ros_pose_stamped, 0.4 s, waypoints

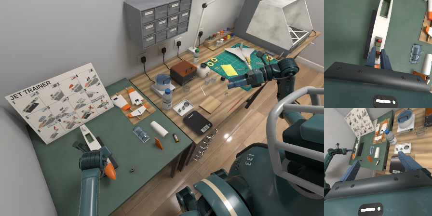R 429 -145 1109, 49 70 -53, 56 -71 -43, 110. L 432 508 903, 47 5 -88, 28 -96 10, 15. Base. Camera 91 378 1582, 55 -28 -78, -42 -91 2
right_pose: {position: {x: 0.4294, y: -0.1450, z: 1.1087}, orientation: {x: -0.854, y: -0.189, z: -0.357, w: 0.329}}
right_gripper: {position: 0.1100}
left_pose: {position: {x: 0.4320, y: 0.5078, z: 0.9031}, orientation: {x: 0.958, y: 0.148, z: 0.244, w: 0.014}}
left_gripper: {position: 0.0147}
base: {forward: 0.0000, left: 0.0000, turn_left: 0.000}

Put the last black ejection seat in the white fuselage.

right_pose: {position: {x: 0.4295, y: -0.1450, z: 1.1086}, orientation: {x: -0.854, y: -0.189, z: -0.357, w: 0.329}}
left_pose: {position: {x: 0.4322, y: 0.5077, z: 0.8993}, orientation: {x: 0.960, y: 0.144, z: 0.240, w: 0.017}}
left_gripper: {position: 0.0000}
